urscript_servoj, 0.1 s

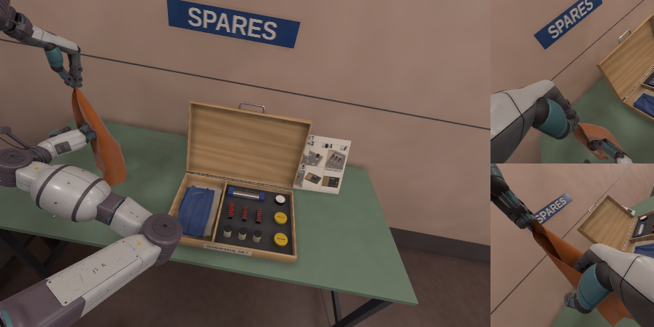R joints 92 6 -79 123 -7 -98 153, 610 287 366, 56 78 -26, 81 -58 0, 28, tips 21 34 153, 30 83 155, 6 83 155. L joints 152 58 -93 115 85 -93 64, 647 254 547, 0 1 -100, -98 -18 0, 0, tips 21 -54 152, 31 -66 156, 7 -52 149. Torso joints 455. Base. Camera 296 -562 928, 67 31 -67, 52 -84 13
servoj([1.6001, 0.1093, -1.3833, 2.1398, -0.1237, -1.7162, 2.6703]) # right
rq_move(194) # right
set_thumb([0.021, 0.034, 0.153]) # right
set_index([0.030, 0.083, 0.155]) # right
set_middle([0.006, 0.083, 0.155]) # right
servoj([2.6539, 1.0166, -1.6226, 1.9991, 1.4851, -1.6186, 1.1251]) # left
rq_move(255) # left
set_thumb([0.021, -0.054, 0.152]) # left
set_index([0.031, -0.066, 0.156]) # left
set_middle([0.007, -0.052, 0.149]) # left
set_torso([0.455])
set_base([0.000, 0.000, 0.0000])

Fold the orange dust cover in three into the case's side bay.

servoj([1.5448, 0.0943, -1.3862, 2.1223, -0.1869, -1.7243, 2.6537]) # right
rq_move(191) # right
set_thumb([0.021, 0.033, 0.153]) # right
set_index([0.030, 0.084, 0.154]) # right
servoj([2.6526, 1.0172, -1.6232, 1.9998, 1.4849, -1.6172, 1.1249]) # left
rq_move(254) # left
set_thumb([0.027, -0.088, 0.134]) # left
set_index([0.028, -0.035, 0.141]) # left
set_middle([0.007, -0.049, 0.147]) # left
set_base([0.000, 0.000, 0.0001])
